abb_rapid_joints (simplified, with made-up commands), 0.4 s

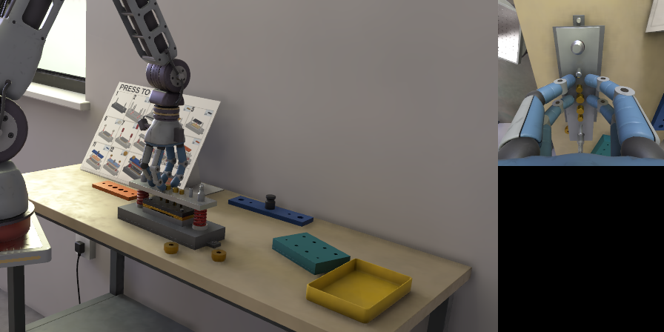R joints -16 20 129 0 32 -8, 682 116 909, 0 0 -100, 91 41 0, 13, tips 19 -15 147, 18 13 147, -18 16 147, -18 -20 147. Torso joints 395. Camera 214 -1160 1308, 46 85 -25, 89 -46 8
MoveAbsJ [-16.5,19.7,128.7,-0.2,31.8,-7.7], v10, fine, tool0;
g_MoveTo 12.8;
Set_thumb [18.7,-15.4,147.1];
Set_index [18.4,13.4,147.0];
Set_middle [-18.4,16.3,146.8];
Set_ring [-18.4,-19.5,146.9];
Set_torso [394.6];

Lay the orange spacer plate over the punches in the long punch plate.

MoveAbsJ [-16.5,19.4,128.7,-0.1,32.2,-7.7], v10, fine, tool0;
g_MoveTo 79.1;
Set_thumb [18.7,-47.4,147.1];
Set_index [18.4,48.4,147.0];
Set_middle [-18.4,47.3,146.8];
Set_ring [-18.4,-46.5,146.9];
